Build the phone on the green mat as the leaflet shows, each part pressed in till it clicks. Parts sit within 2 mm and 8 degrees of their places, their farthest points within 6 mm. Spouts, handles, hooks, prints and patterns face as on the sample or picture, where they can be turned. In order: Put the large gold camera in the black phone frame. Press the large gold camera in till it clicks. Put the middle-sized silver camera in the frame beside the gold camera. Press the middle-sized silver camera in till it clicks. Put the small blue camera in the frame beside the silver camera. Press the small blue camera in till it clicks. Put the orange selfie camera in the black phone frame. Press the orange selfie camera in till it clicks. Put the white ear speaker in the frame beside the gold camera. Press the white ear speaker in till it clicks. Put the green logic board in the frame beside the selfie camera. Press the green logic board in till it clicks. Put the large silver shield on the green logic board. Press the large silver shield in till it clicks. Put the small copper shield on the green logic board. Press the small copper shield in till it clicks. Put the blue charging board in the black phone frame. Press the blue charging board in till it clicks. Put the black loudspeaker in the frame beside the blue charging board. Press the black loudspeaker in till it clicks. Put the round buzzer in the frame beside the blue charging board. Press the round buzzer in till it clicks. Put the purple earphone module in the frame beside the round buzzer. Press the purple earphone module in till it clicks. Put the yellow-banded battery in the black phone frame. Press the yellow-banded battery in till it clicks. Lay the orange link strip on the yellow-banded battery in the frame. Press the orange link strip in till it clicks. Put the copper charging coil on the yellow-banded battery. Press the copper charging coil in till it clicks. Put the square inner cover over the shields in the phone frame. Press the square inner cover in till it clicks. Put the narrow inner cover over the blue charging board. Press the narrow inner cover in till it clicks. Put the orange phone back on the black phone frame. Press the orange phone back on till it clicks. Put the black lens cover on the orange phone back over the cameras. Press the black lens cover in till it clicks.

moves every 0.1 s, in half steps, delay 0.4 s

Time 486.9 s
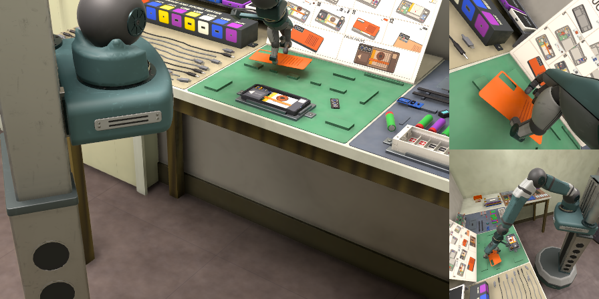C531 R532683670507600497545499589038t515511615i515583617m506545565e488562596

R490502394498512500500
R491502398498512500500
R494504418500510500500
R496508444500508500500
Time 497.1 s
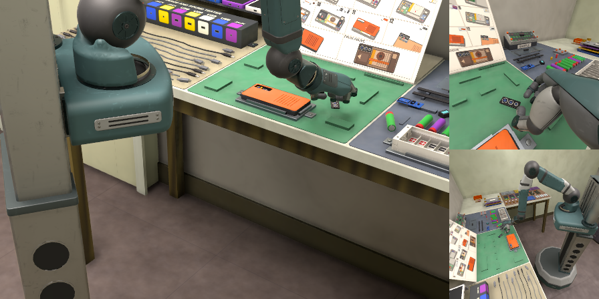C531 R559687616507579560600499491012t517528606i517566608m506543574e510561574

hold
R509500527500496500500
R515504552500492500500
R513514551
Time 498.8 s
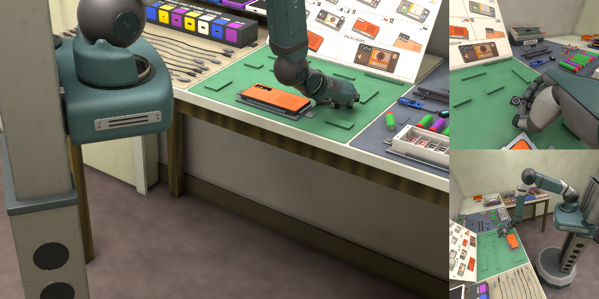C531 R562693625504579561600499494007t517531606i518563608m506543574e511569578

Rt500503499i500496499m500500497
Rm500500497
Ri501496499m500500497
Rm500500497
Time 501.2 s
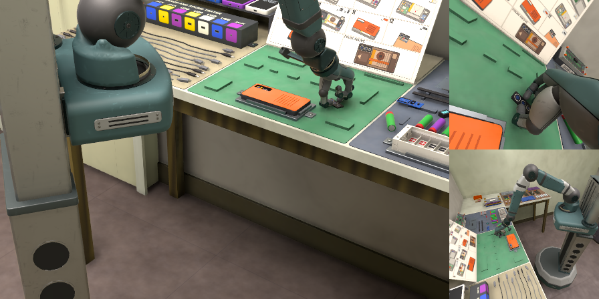C531 R562693624502600502580497559007t518531606i518562608m506544567e508563578

hold
hold
hold
R477486506500494498500i501495497m500500499
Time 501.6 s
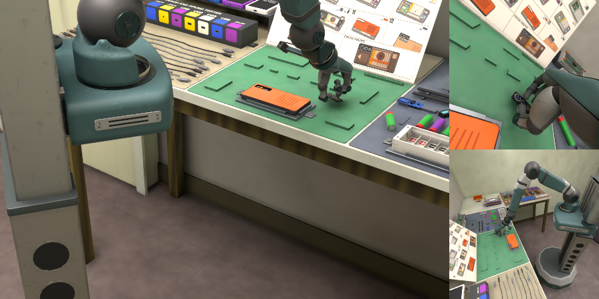C531 R561689624503600502579497561007t518532606i518562609m506544567e506560577

R449474513497486496500t499502499
R422478519497480494500m500500498
R409492524499476492500
R403500527499474492500
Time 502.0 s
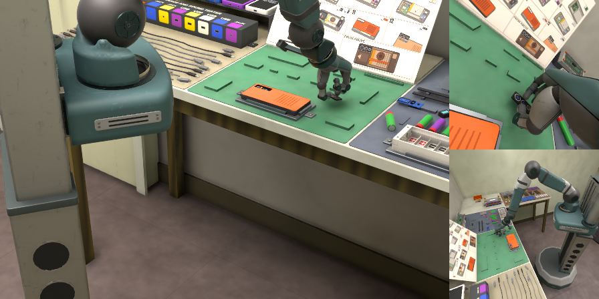C531 R560688624502600502579497561007t518532606i518562609m506544567e506559577

R401500529499472492500
R401498529499472494500
R405500528499472494500
R423504523499478496500
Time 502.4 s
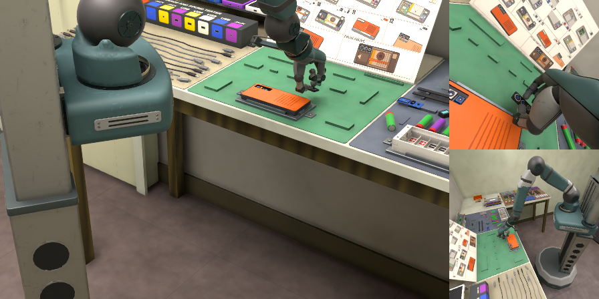C531 R545685628507600501569494572007t518532606i518562608m506544565e499554579

R446508517500484498500
R471508509
R489504504
R496500503
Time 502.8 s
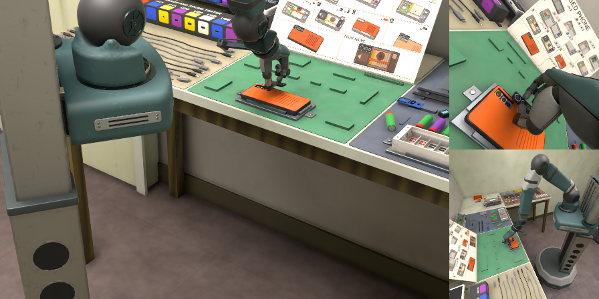C531 R526685634513599502553492584007t518532606i518562608m506544565e491551585

hold
hold
hold
R500504500
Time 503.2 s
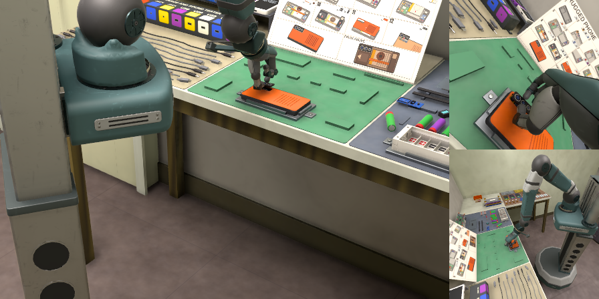C531 R520686636513599502549492587007t518532606i518562608m506544565e488551587

R498510500
R498510500
R500508500
hold
hold
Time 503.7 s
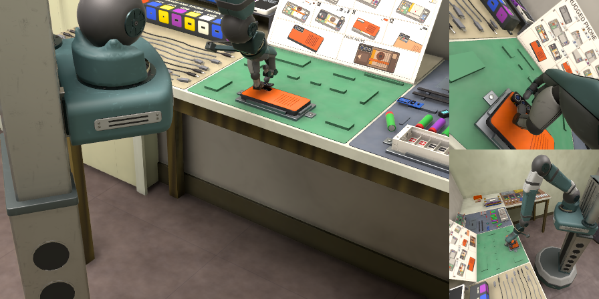C531 R520686636513599502549492587007t518532606i518562608m506544565e488551587

hold
Rt499501500i500497499
Rt500500499i500499500
Rt500498500i500502500
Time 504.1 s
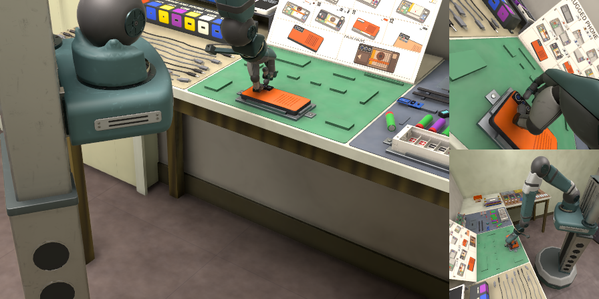C531 R520688636513599502549492587007t518532606i518562608m506544565e488553588

Rt500497501i500503500
Rt500497501
Rt500499500i500502500m500499503
R500496500m500499505
R500490500m500500505
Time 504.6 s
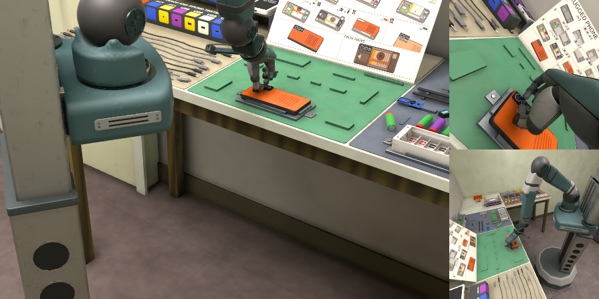C531 R520688636513599502549492587007t518531606i518562608m506544565e488553588

R500480500m500500505
R502472502502500500500m500500504
R505470507t499493501i499507499
R509472515504502501500m500500502
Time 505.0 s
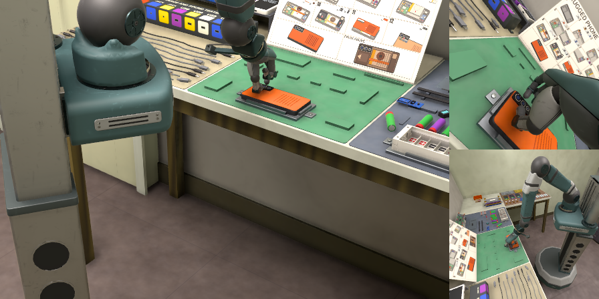C531 R520688636513599502549492587011t518528607i518565608m506543568e488553588

R512478520504504501500t499491500i499510499
R514486522506506501500t498493500i499507500
R516492522511508502500t498492503i498509505
R515494518515512504500t499492506i499508508
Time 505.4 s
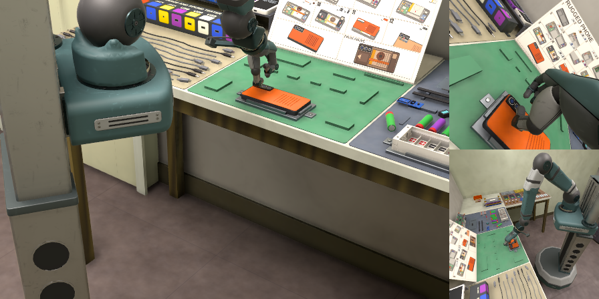C531 R521683637513599503549491587013t517527607i518567608m506543573e486549586

R517494517517514505500t500494507i499508510
R519496515517514505500t501492512i500510513
R514498512515512504500t500492512
Rt501493508
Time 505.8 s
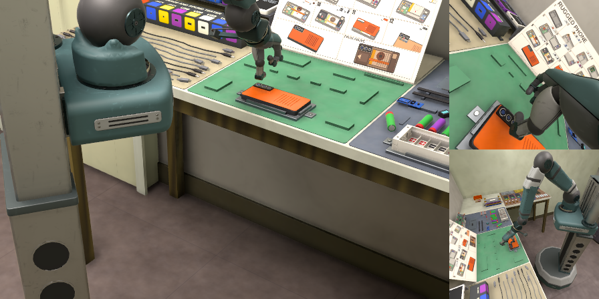C531 R523679641512599507553487584029t515517608i516578609m506543574e486548585

R502498502t500496503
Rt502498500
Rt501499500
R500504500t499499500
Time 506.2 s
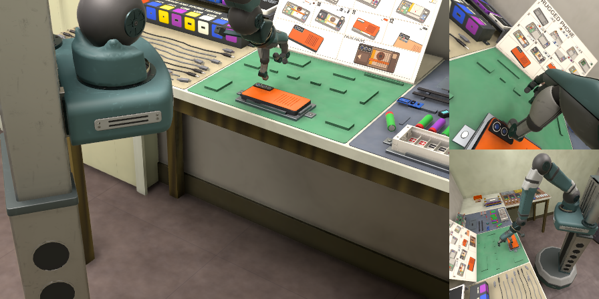C531 R527678645510598517561480576047t516506621i515592624m506543574e488550586

R500510500
R498514500
R498516500
R500516500
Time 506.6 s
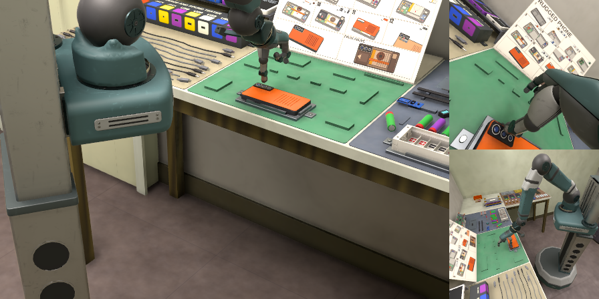C531 R527678645511598518562479576050t517502624i515592625m506543574e488550586

R500520498
R500524498t500501500
R500530498
R500532500
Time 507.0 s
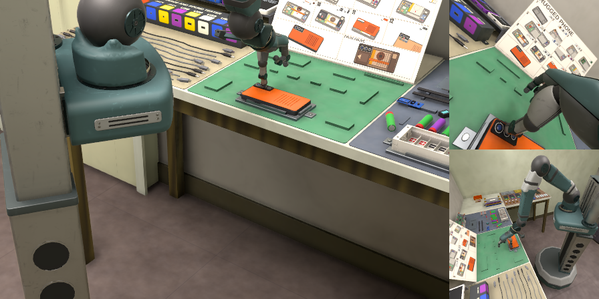C531 R527680645510598519562479576051t515501624i515592625m506543574e489552587

hold
hold
hold
R502520498
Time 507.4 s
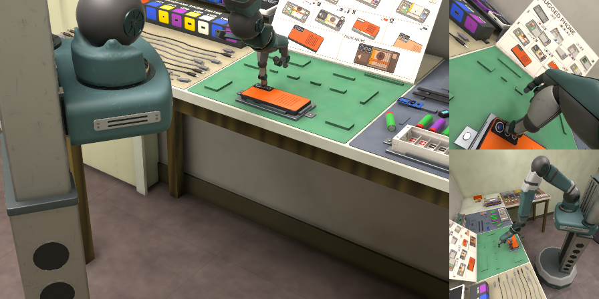C531 R527681645509598517562481576050t515502624i515592625m506543574e489553588

R504510497t501499501
R504494497
R502474498
R497442494
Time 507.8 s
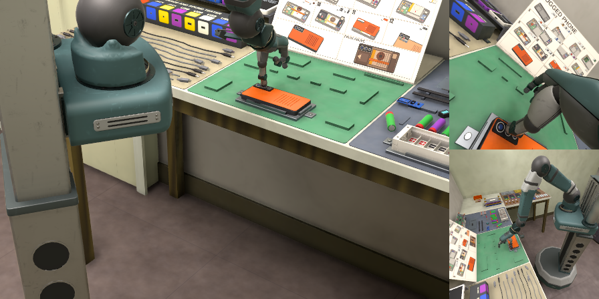C531 R526681645508598516562482576050t514503624i515592625m506543574e489553588

R492418487t500495500i500506500
R481416471
R470426454t500494500i500506500
R462450442t500490498i500509498
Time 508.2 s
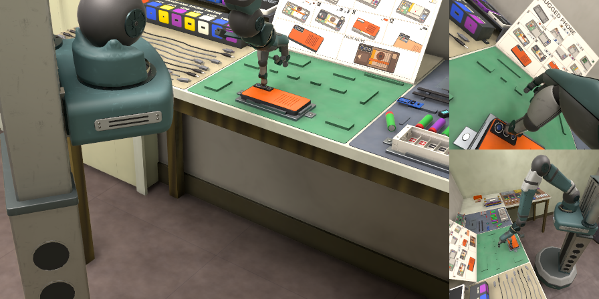C531 R527679645509598517562481576051t515502625i515592625m506543574e488551586

R460472442
R473490462
hold
hold
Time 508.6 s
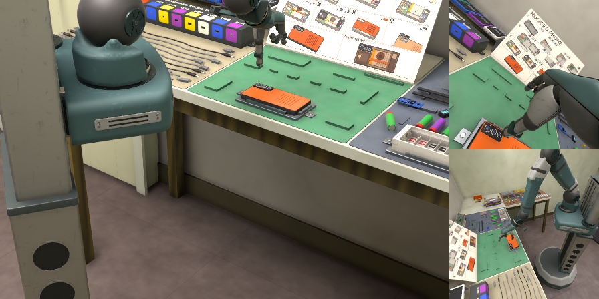C531 R523663640511598519562479576060t515496625i515598625m506543574e480538576

hold
hold
hold
hold
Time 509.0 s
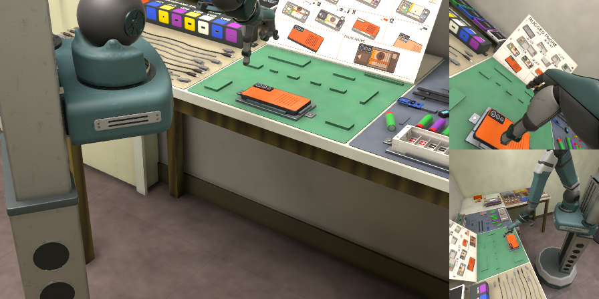C531 R517659631511598519562479576071t515488623i515605623m506543574e476533571

hold
hold
hold
hold
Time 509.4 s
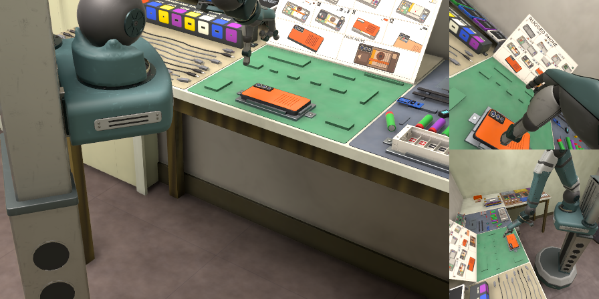C531 R517659632511598518562479576071t515488623i515606623m506543574e476533571

hold
hold
hold
hold
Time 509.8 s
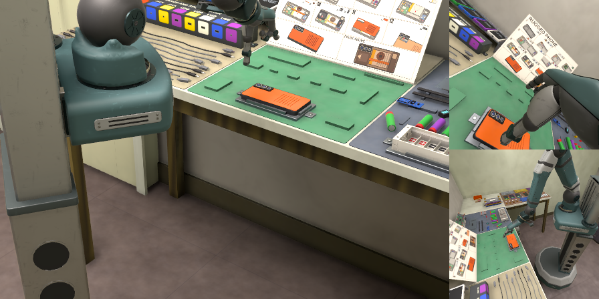C531 R517659632511598518562479576071t515488623i515606623m506543574e476533571

hold
hold
hold
hold
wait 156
done
